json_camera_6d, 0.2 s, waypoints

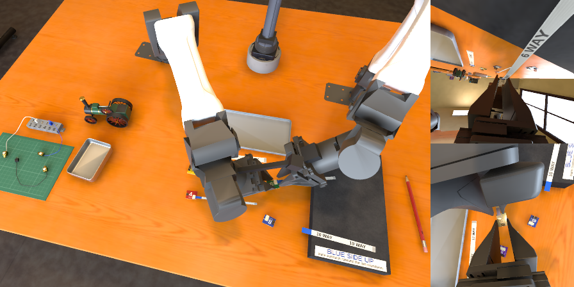R 121 87 599, 51 36 78, 12 87 -48, 19. L 152 81 607, -77 39 51, 13 87 -47, 18. Camera 620, -1 -49 -87
{"right": {"position": [0.121, 0.087, 0.599], "rotation": [0.849, -0.340, -0.404, 0.120, 0.869, -0.479], "gripper": 0.019}, "left": {"position": [0.152, 0.081, 0.607], "rotation": [0.624, 0.301, 0.721, 0.126, 0.872, -0.473], "gripper": 0.018}}

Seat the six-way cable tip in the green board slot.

{"right": {"position": [0.121, 0.089, 0.599], "rotation": [0.848, -0.343, -0.404, 0.120, 0.867, -0.484], "gripper": 0.014}, "left": {"position": [0.159, 0.078, 0.603], "rotation": [0.623, 0.305, 0.721, 0.123, 0.871, -0.476], "gripper": 0.018}}
